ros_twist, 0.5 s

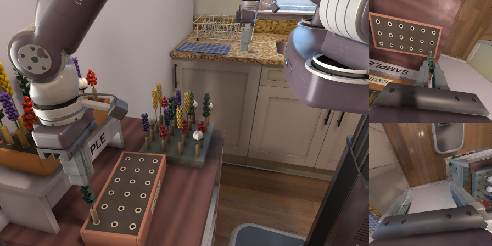R 285 -299 248, 0 0 -100, 0 100 0, 94. L 482 437 190, -1 0 -100, -18 98 0, 15. Base. Camera 196 694 511, 27 -80 -54, -95 -32 -1

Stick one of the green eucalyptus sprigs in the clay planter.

right_twist: {linear: {x: 0.000, y: 0.000, z: 0.000}, angular: {x: 0.00, y: 0.00, z: 0.00}}
right_gripper: {position: 0.094}
left_twist: {linear: {x: 0.000, y: 0.000, z: 0.000}, angular: {x: 0.00, y: 0.00, z: 0.01}}
left_gripper: {position: 0.034}
cmd_vel: {linear: {x: 0.000, y: 0.000}, angular: {z: 0.000}}
